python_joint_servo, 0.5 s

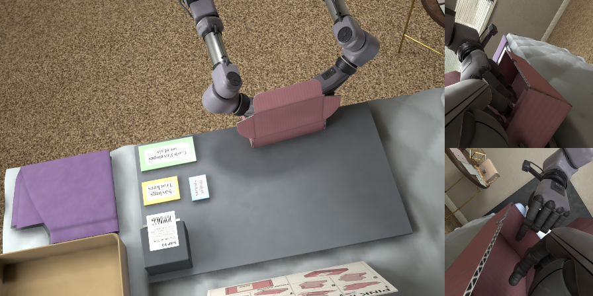R joints 6 -6 77 52 -72 -106, 452 -45 736, 30 30 -90, -1 95 31, 8, tips 15 31 123, 22 64 126, 5 43 74, -11 40 66, -27 38 59. L joints 0 -6 89 43 -72 -110, 442 88 749, 42 -16 -89, 8 99 -15, 0, tips 14 -43 122, 22 -63 124, 5 -46 62, -12 -43 55, -28 -40 51. Torso joints 595. Base. Camera 1310 -291 2216, -49 4 -87, 24 97 -9
right.servo_j([0.113, -0.113, 1.342, 0.899, -1.252, -1.850])
right.gripper.move(0.008)
right.move_thumb(0.015, 0.031, 0.123)
right.move_index(0.022, 0.064, 0.126)
right.move_middle(0.005, 0.043, 0.074)
right.move_ring(-0.011, 0.040, 0.066)
right.move_little(-0.027, 0.038, 0.059)
left.servo_j([0.002, -0.113, 1.553, 0.753, -1.263, -1.917])
left.gripper.move(0.000)
left.move_thumb(0.014, -0.043, 0.122)
left.move_index(0.022, -0.063, 0.124)
left.move_middle(0.005, -0.046, 0.062)
left.move_ring(-0.012, -0.043, 0.055)
left.move_little(-0.028, -0.040, 0.051)
torso.move(0.595)
base.move(0.000, 0.000, 0.000)

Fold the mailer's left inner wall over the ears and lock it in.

right.servo_j([0.115, -0.100, 1.298, 0.921, -1.238, -1.878])
right.gripper.move(0.044)
right.move_thumb(0.019, -0.005, 0.125)
right.move_index(0.022, 0.063, 0.125)
right.move_ring(-0.012, 0.040, 0.066)
left.servo_j([0.003, -0.126, 1.512, 0.729, -1.233, -1.935])
left.move_thumb(0.016, -0.048, 0.120)
left.move_index(0.022, -0.062, 0.123)
torso.move(0.593)
